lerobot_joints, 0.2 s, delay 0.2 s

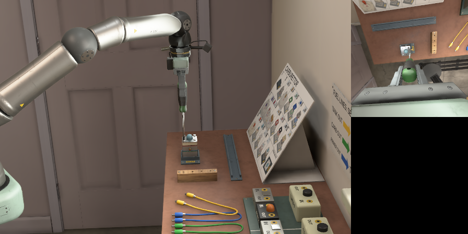R joints 20 53 38 49 -29 85 -136, 712 -54 249, 0 0 -100, -59 -81 0, 32. Torso joints 579. Base. Camera -308 -1557 845, 51 78 -35, 82 -56 -5
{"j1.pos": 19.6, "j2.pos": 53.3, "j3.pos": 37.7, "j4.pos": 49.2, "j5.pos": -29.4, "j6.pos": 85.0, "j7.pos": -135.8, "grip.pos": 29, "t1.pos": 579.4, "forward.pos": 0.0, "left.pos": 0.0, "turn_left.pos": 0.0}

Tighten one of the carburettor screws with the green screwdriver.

{"j1.pos": 17.6, "j2.pos": 51.7, "j3.pos": 31.1, "j4.pos": 50.4, "j5.pos": -24.1, "j6.pos": 82.9, "j7.pos": -96.9, "grip.pos": 24, "t1.pos": 578.8, "forward.pos": 0.1, "left.pos": 0.0, "turn_left.pos": 0.0}
